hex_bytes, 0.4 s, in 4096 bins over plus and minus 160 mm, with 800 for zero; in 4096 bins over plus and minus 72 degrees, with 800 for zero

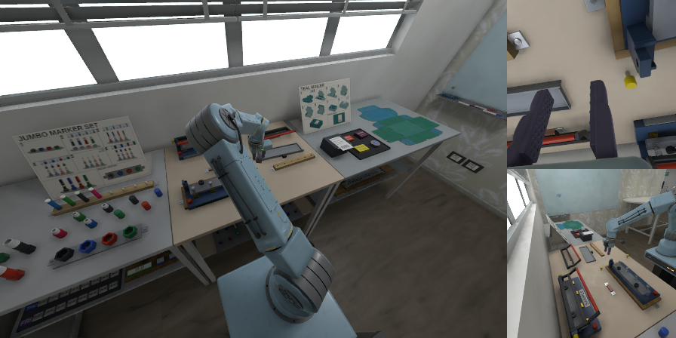R 8 562 625, -3 99 10, -94 0 -34, 37. Head -23 46. Camera 669, 0 72 70, 100 0 0

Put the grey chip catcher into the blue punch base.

6912C584780486B8247C4800800
